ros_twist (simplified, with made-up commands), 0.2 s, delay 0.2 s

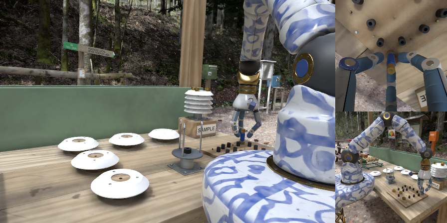R 444 -308 54, 1 0 -100, 94 35 0, 29, tips 0 -23 147, 19 11 146, -20 12 146. Camera -109 438 266, 80 -57 -16, -58 -82 4

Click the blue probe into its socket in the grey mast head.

twist: {linear: {x: 0.000, y: 0.000, z: 0.000}, angular: {x: 0.00, y: 0.00, z: 0.00}}
gripper: {position: 0.014}
thumb: {thumb_x: 0.000, thumb_y: 0.021, thumb_z: 0.000}
index: {index_x: -0.014, index_y: -0.007, index_z: 0.001}
middle: {middle_x: 0.014, middle_y: -0.006, middle_z: 0.000}
